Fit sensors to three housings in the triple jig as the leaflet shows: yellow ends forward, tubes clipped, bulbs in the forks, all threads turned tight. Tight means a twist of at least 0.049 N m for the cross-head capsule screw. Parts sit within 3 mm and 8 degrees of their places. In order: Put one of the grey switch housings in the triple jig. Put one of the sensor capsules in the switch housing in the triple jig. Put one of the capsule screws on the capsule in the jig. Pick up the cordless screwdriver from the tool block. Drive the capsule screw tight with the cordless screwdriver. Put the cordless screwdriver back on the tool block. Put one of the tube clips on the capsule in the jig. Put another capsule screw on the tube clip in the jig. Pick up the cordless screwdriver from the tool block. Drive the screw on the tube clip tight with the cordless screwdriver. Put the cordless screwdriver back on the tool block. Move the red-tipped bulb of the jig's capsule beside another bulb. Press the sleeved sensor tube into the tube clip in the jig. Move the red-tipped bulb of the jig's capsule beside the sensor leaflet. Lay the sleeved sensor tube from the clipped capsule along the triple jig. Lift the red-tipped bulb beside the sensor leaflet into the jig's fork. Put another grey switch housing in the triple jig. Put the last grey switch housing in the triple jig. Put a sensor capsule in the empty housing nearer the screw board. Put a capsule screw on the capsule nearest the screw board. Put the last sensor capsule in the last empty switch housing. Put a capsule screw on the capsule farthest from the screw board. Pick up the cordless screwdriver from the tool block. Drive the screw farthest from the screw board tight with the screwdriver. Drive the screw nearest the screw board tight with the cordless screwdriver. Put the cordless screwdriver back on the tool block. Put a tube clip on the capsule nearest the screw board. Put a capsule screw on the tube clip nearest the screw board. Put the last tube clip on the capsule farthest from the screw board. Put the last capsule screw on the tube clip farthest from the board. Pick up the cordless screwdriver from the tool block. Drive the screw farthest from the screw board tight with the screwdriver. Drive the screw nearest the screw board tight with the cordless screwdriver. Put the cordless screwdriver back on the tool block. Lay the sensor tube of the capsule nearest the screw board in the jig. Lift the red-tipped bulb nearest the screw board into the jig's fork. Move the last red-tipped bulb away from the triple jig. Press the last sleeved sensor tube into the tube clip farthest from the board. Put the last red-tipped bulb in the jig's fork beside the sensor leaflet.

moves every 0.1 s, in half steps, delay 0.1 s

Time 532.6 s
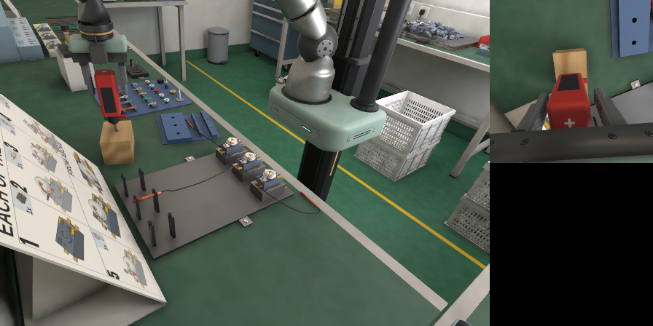C536 R426579423500600500597500525062e498488467

R500410500
R503416503500504500500
R508430509500514500500
R512458514503524500500
R515494518504532499500
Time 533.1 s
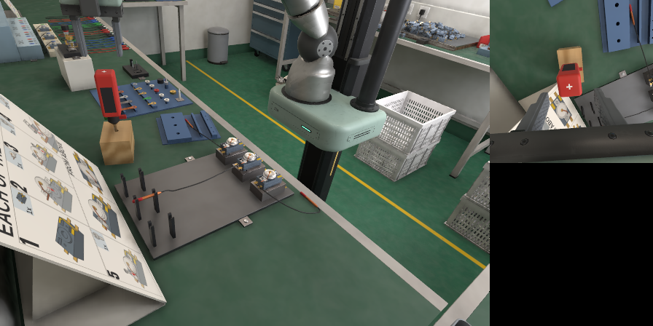C536 R426557424500600500598500520062e504482469

R518518521503534500500
R518522524503536500500
R519522523504536499460
R518524521504536499460
R519522523503536500472
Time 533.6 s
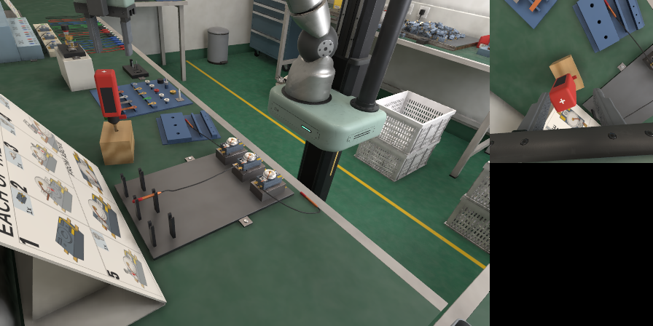C536 R431559430500600503599500488044e509479469

R518520521503534500500
R520522520503534497500
R520522517503536497500
R521520519503536497500
R523522515503534497500
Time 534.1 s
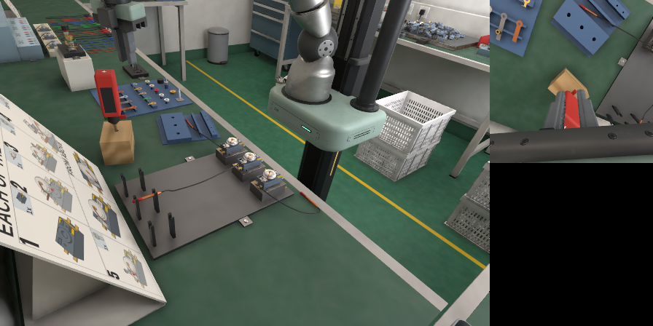C536 R436565436503600506589500455016e512477469

R523522512503534497500
R523522509503536497500
R523522509503536497500
R526522507502536499500
R521516503502526499500
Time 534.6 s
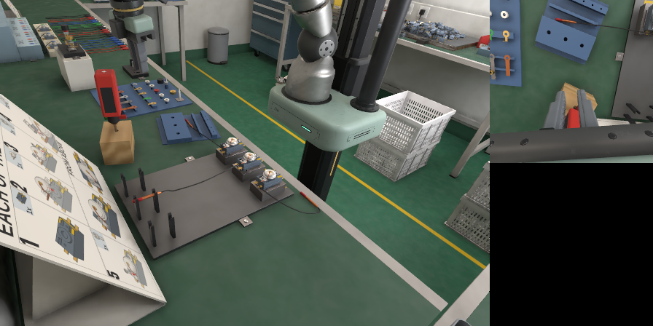C536 R443572439507600507569500427016e514476469

R510506502502512499500
hold
R500500500
hold
R506506501500508500500
R518514503500522497500
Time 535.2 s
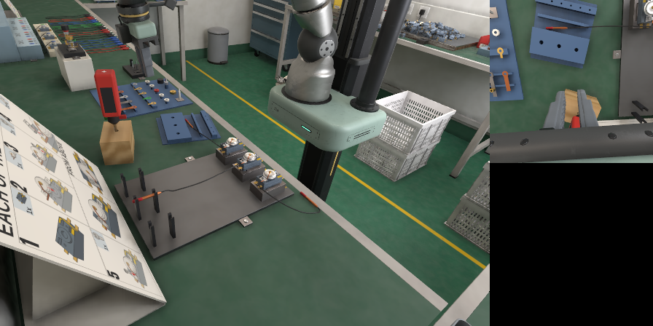C536 R445574440509599507559500419016e515475468

R524520504500532497500
R525522505502536499500
R527522504502536496500
R527522504502536496500
R527522504500536497500
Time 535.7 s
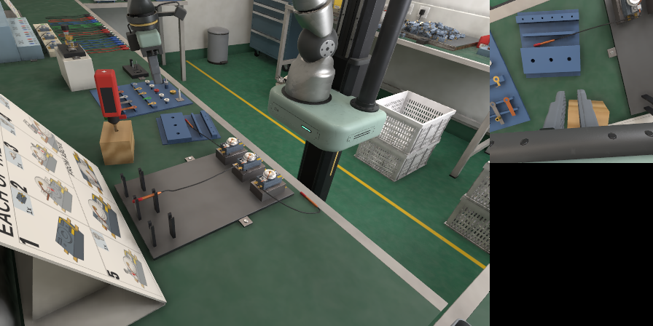C536 R452579441513599505534500406016e516475468

R528520503500534497500
R525520502500534497500
R524522504500536497500
R527522504499536496500
R527522504499536496500
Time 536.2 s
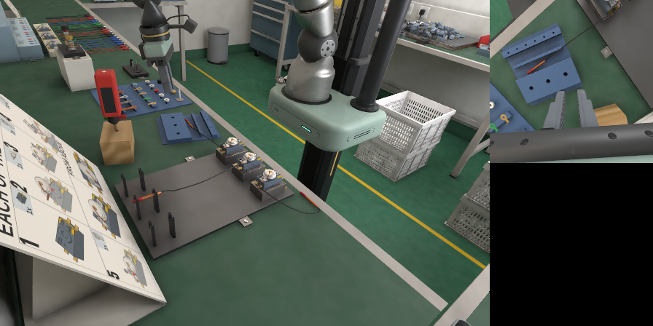C536 R459585442516599500500500400016e518474467

R524522504500536497500
R525522502500534497500
R525522502499534496500
R525520502497536497500
R525520502497536497500
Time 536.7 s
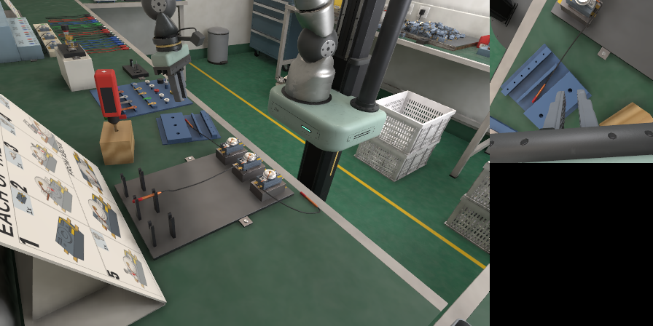C536 R466591442519598494466500406016e519473468

R525520502499534498500
R524522504499534498500
R525522502497536497500
R524522504497536497500
R524522504497536497500
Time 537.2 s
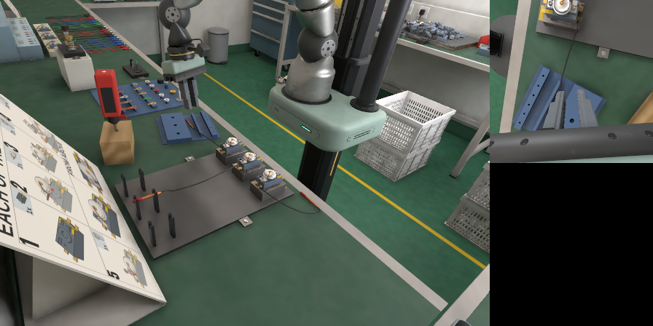C536 R473597443517597485436500423016e521472468

R524528504497534497500
R523540502499532498500
R517548502499524498500
R508548501
R501536502500502500500
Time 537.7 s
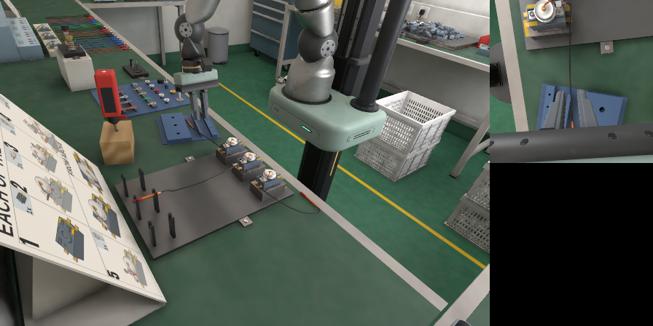C536 R479607444514597479416500446016e518474468

R500516500
hold
hold
R500508497498500501497
R503518495
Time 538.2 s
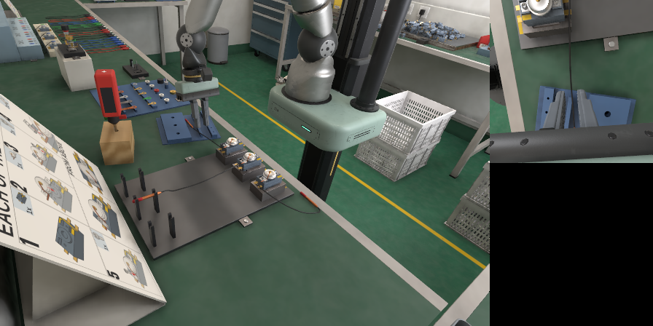C536 R479612444514597479416500446016e514476467

R503524495
R503526495
R502524493
R503522495
R503514497
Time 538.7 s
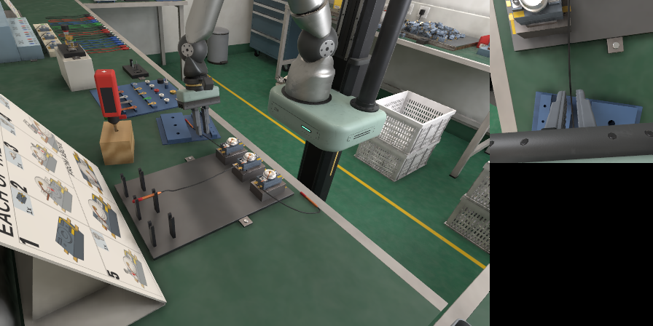C536 R480617443514597478415500447013e509479466

R502506499
hold
hold
R500500500500502500487
hold
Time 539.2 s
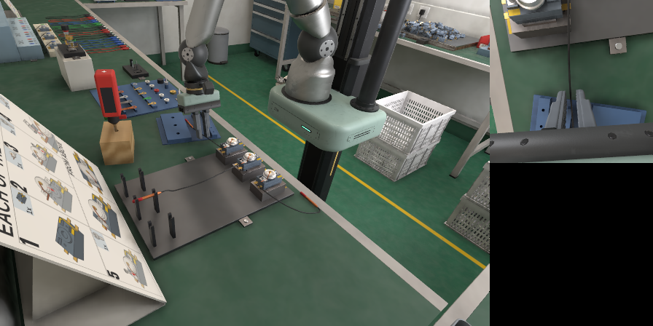C536 R480620442513597478415500447013e508480466

hold
hold
hold
hold
R500494500508498504500
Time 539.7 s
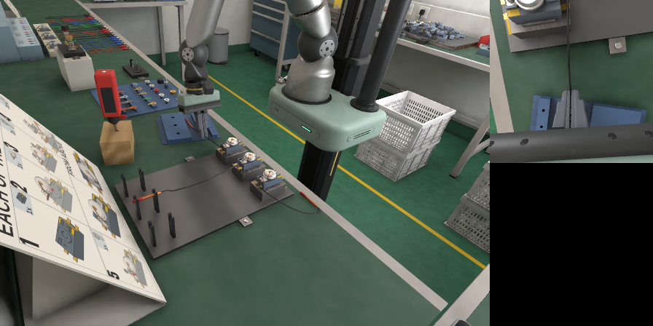C536 R480620442513597478415500447000e508480466

R498486501514496507500
R500482500516496510500
R500480503517496511500
R498478501517494511500
R497478503519494513500
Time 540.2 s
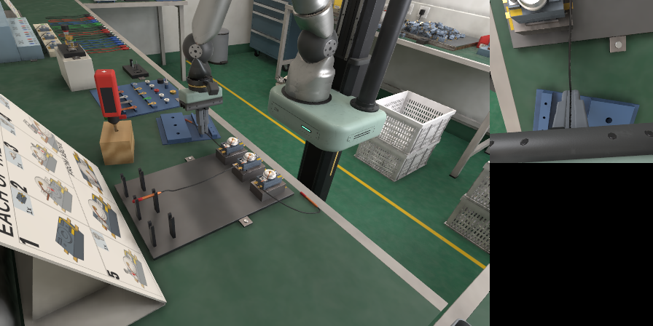C536 R480615443506599491417500444000e516477459

R498480501519496513500
R500480500519496513500
R498478501519494513500
R498478501517490511500
R497482500515484511500
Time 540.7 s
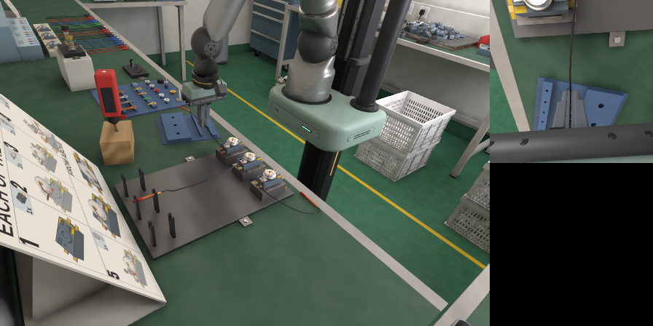C536 R480609443493599508420500440000e529474450

R496484495513480513500
R496484493512476511500
R495484491511474509500
R495486491511474509500
R497486490509474511500
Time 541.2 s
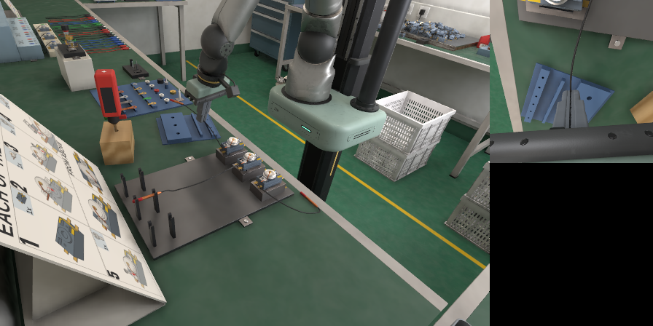C536 R478605441480597516435500424000e538473446

R495484491509474511500
R496484493507474512500
R497486490507474512500
R497486490507474512500
R494484490506474513500e530498496
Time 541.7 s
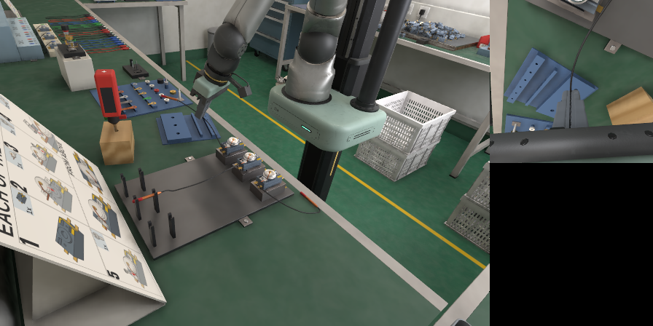C536 R477600439466592517456500410000e547472444

R494484490506474513500e530498496
R495488488505474512500e529502491
R493490485502472509500e525502492
R490492485501472507500e515502496
R490496485501472504500
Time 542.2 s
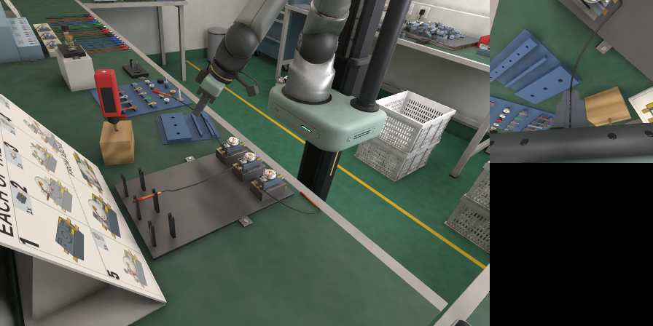C536 R476597435453588509481500402000e555472443

R490498482501470504500
R490498482501470504500
R490498482500472503500
R490498485500474503500
R495498491498482501500
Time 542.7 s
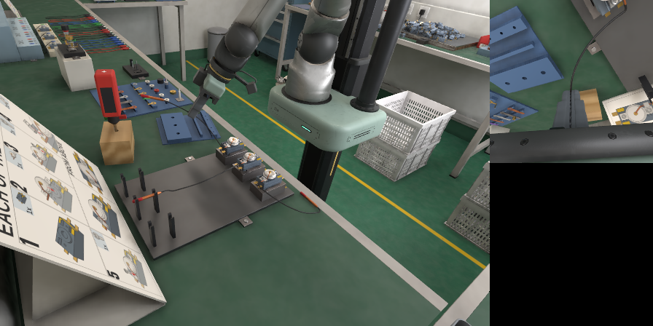C536 R473596430449586495509500400000e555472442

hold
R500500500500500500500
hold
hold
R494498490500488500500
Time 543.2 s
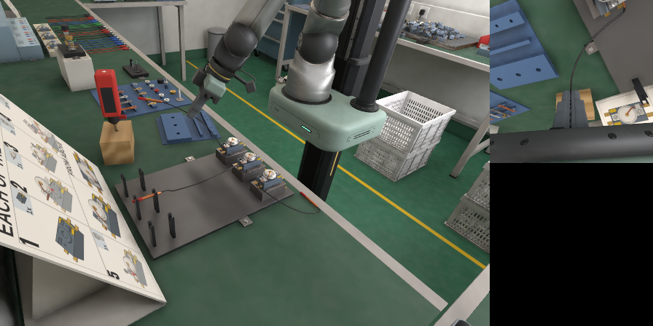C536 R473596429449586493514500401000e555472443

R491498476500474500500
R487500469500470500500
R486502465502470499500
R485506460502472496500
R488508458502474493500
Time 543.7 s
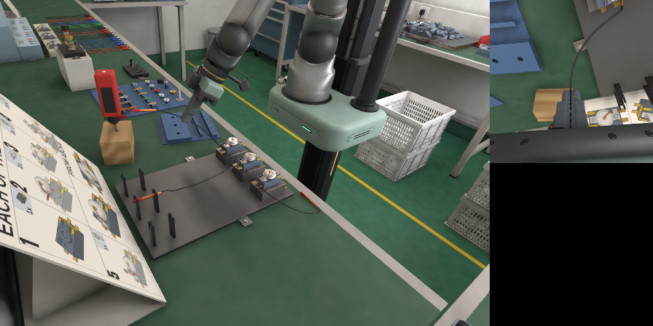C536 R470596422452586482537501407000e549472445

R494512461504480492500
R494508468502488493500
R496508470502492493500
R497508471502492493500
R498508473503492495500
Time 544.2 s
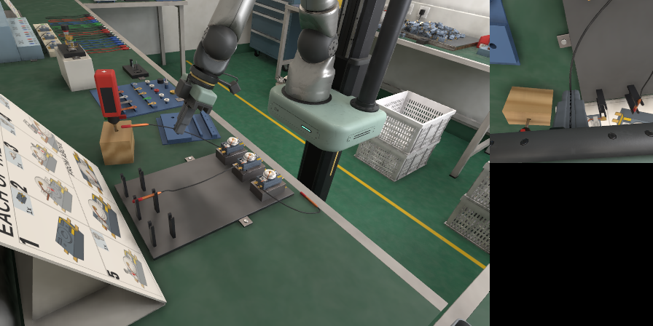C536 R467599412461589478549501413000e532471456

R503510466502488493500
R508514454504482492500
R513516450505478491500
R520514446505474493500
R520514455505476493500
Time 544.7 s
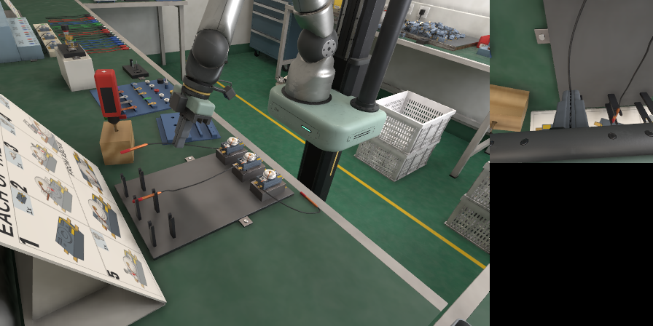C536 R469602401471593477563500422000e518475460

R516516469509484489500
R507518484511492488500
R504516492511498485500e455528509
R502516496511500485500e455530509
R500518500513502487500
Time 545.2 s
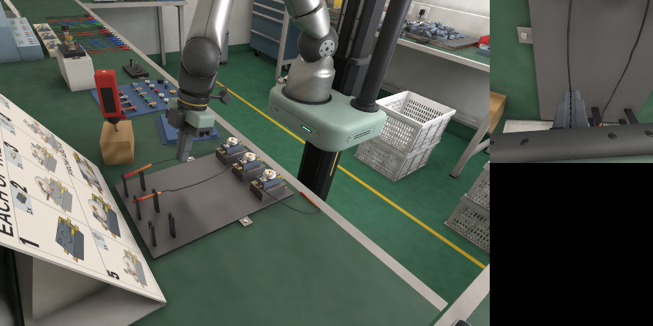C536 R472606394483597483570500429000e507482461

R500516500514502486500
R500516500514500486500
R500516503514502486500
R502516499513502487500
R502516499513502487500
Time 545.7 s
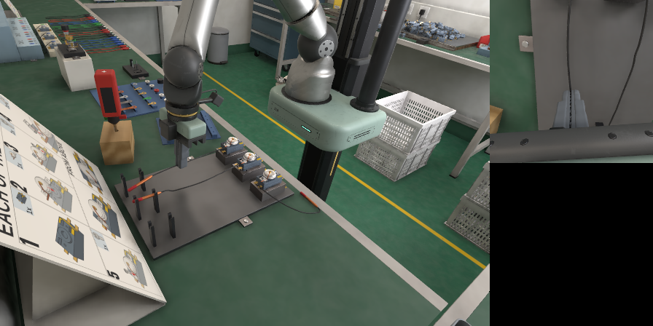C536 R472611395496600496569500428000e498490460

R500516500513500487500
R499512498511500488500
R496508495506502492500
R492504494503502497500
R491502492502502499500
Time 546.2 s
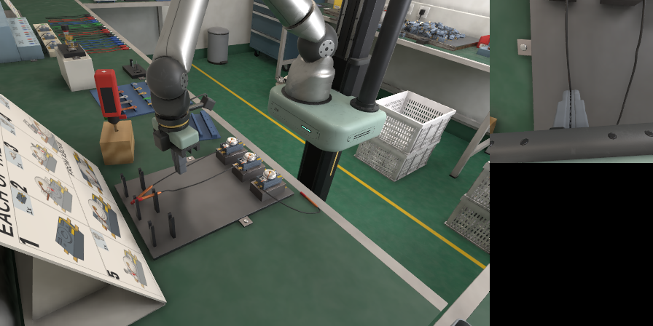C536 R472614394506600506569500427000e492497456

R492500494
hold
hold
hold
R496502495
R495502494500500500500
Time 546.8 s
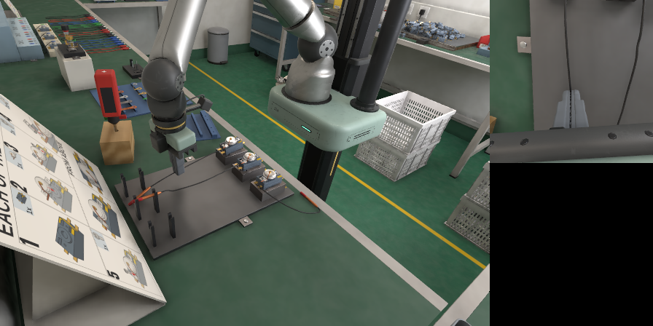C536 R471614393507600507568500427000e491499455

hold
hold
R496500495
hold
R495500497
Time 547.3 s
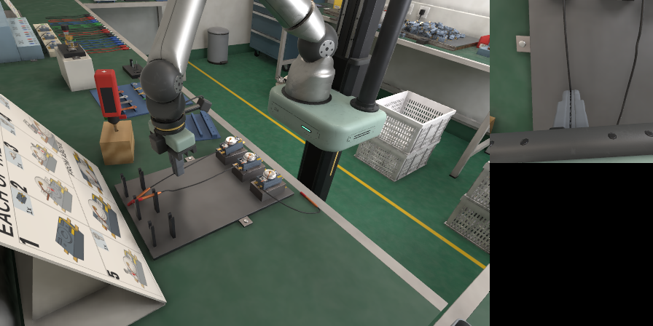C536 R471615393508599507568500427000e491500455

hold
hold
hold
R500500500
R504502502
R505504503502500499500
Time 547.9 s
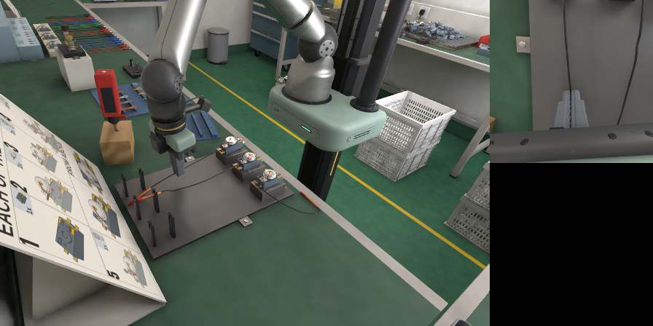C536 R471615393508599507568500427000e491499455

R508508504505500496500
R510512502505500493500
R508514501506498492500
R506514501506498492500
R506514501508500494500
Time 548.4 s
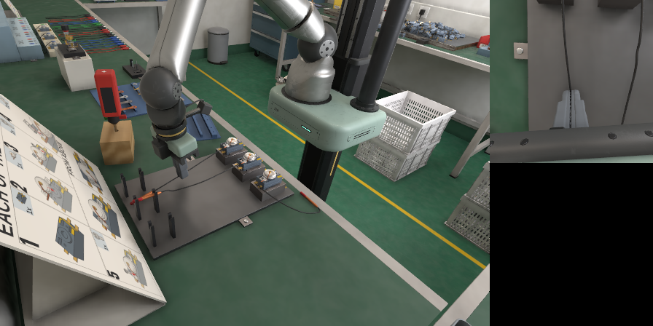C536 R473618394513598512569500427000e489502453

R503508500505500496500
R502502499
hold
hold
R500500500500500500512
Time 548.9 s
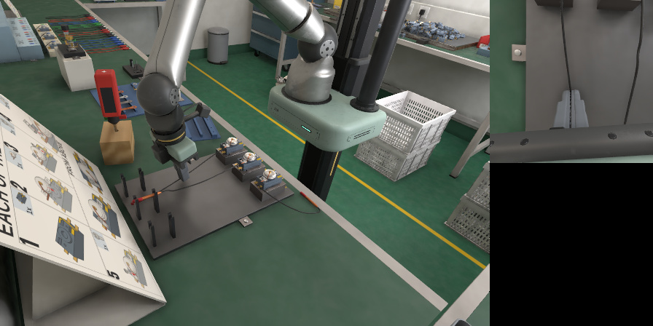C536 R474619394515598515569500427000e488505452

hold
hold
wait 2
R500496500
R499490498
R497482497
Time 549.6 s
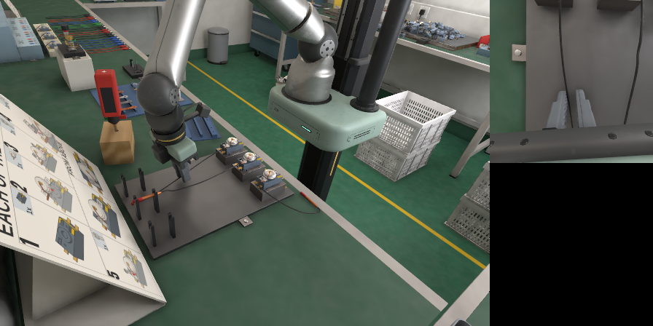C536 R474619394515598514569500427012e488504452

R497476497
R503470500498500501500
R508462504497502503500e514472520
R519446513495506507500e527452532
R529432520492510509500
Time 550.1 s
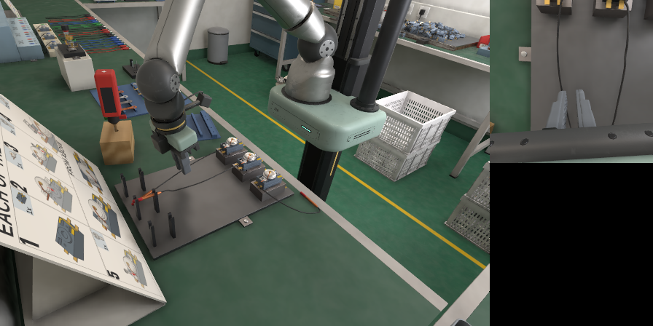C536 R474611394514598513568500427012e491500454

R538426523491512511500
R535426523489512512500
R535428523492510512500
R534432521493510511540
R526448515494508508540
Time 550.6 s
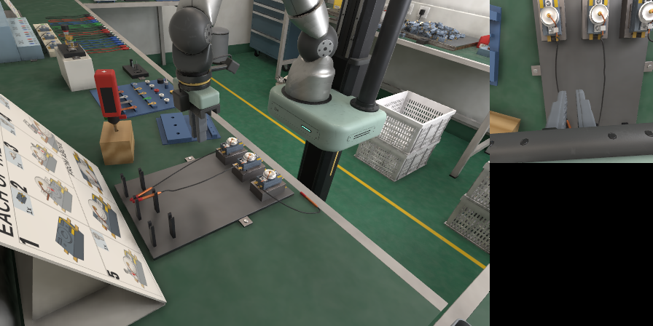C536 R483591400504600503561500420012e508480466

R516466510495504504540
R507484505498502501540
R503496503500500500540
R501500502500500500514
hold
